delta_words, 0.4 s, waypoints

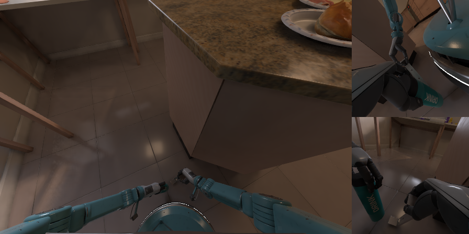R 30 845 72, -44 88 -18, -38 0 92, 0, tips 15 39 122, 23 56 123, 6 51 122. L -109 849 17, 16 98 8, -89 18 -41, 48, tips 16 -13 124, 24 -75 125, 6 -76 125. Base. Head 0 57. Camera 1052, 0 84 54, 100 0 0

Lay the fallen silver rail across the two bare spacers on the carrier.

R right 18 up 15 away 8 tipaway 1 tipright 2 open 1t501512496i499493499m500496499 L left 15 up 40 away 17 tipnear 1 ccw 2 tipleft 2 close 15t503462489i498519495m500519494 B500500500
